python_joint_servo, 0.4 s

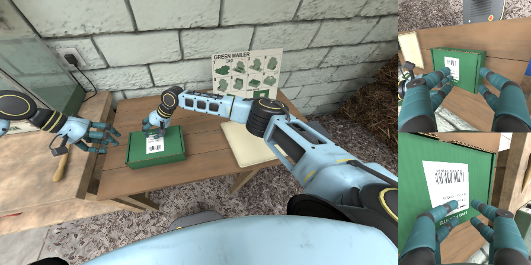R joints 73 10 -84 70 93 -57 -36, 512 122 105, 0 57 -82, 1 82 57, 21, tips 18 -18 131, 19 19 131, -19 18 131, -19 -19 131. L joints 55 73 -52 109 108 -81 -58, 434 246 190, -1 -50 -87, 0 87 -50, 49, tips 18 33 131, 19 -33 131, -19 -33 131, -19 33 131. Torso joints 703. Base. Head -12 54. Camera 126 -13 593, 57 -12 -81, -21 -98 0
right.servo_j([1.267, 0.166, -1.464, 1.218, 1.617, -1.000, -0.627])
right.gripper.move(0.021)
right.move_thumb(0.018, -0.018, 0.131)
right.move_index(0.019, 0.019, 0.131)
right.move_middle(-0.019, 0.018, 0.131)
right.move_ring(-0.019, -0.019, 0.131)
left.servo_j([0.960, 1.280, -0.904, 1.907, 1.886, -1.421, -1.019])
left.gripper.move(0.049)
left.move_thumb(0.018, 0.033, 0.131)
left.move_index(0.019, -0.033, 0.131)
left.move_middle(-0.019, -0.033, 0.131)
left.move_ring(-0.019, 0.033, 0.131)
torso.move(0.703)
base.move(0.000, 0.000, 0.000)
head.move(-0.210, 0.943)

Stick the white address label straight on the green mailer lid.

right.servo_j([1.268, 0.205, -1.520, 1.335, 1.577, -0.942, -0.528])
right.move_thumb(0.018, -0.019, 0.131)
right.move_middle(-0.019, 0.019, 0.131)
left.servo_j([0.959, 1.280, -0.904, 1.906, 1.886, -1.420, -1.020])
left.gripper.move(0.050)
left.move_thumb(0.019, 0.032, 0.131)
